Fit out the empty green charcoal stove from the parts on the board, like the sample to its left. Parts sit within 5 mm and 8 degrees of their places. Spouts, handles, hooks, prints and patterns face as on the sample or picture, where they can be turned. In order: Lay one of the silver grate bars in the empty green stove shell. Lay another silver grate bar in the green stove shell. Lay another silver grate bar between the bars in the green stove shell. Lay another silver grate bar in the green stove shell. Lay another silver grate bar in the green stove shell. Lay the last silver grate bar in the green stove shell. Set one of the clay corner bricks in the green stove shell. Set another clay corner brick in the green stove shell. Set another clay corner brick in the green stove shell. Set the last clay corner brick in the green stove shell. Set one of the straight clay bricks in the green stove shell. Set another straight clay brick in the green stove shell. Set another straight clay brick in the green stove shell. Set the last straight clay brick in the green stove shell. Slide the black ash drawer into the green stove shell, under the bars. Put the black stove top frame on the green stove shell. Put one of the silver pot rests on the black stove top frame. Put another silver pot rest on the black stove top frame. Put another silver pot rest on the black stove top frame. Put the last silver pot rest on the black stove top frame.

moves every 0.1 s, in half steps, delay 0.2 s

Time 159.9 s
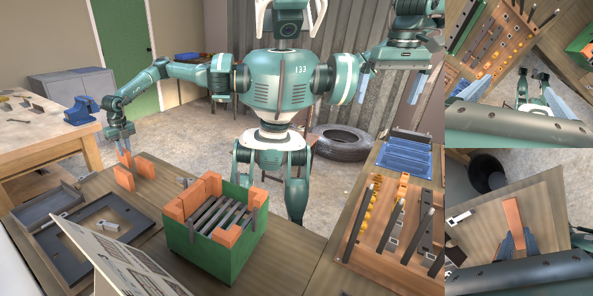C528 R393620466500600500570500571022e431546528 L598547393500600500401500515110e657495440

R532418476500498500500
R556440458
R574458445500496500500e486504482
R583470440500496500500e483506476
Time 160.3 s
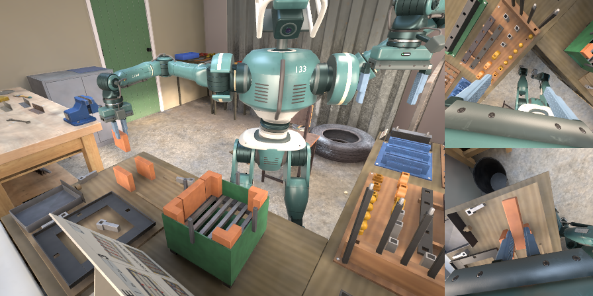C528 R396600464500600500570500572022e433544530 L598547393500600500401500515110e657495440

R586474438500496500500e476506466
R586474438500496500500e472506457
R587472436498496499500e469502445
R586474438498496499500e467506435
